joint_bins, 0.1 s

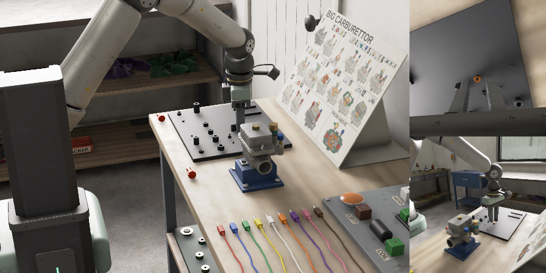R joints 80 34 17 96 -11 52 46, 244 -503 893, 0 0 -100, -97 25 0, 26. Torso joints 462. Camera -1285 -23 1649, 87 -22 -44, -26 -96 -3

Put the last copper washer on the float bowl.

128 129 128 128 128 127 128 61 128
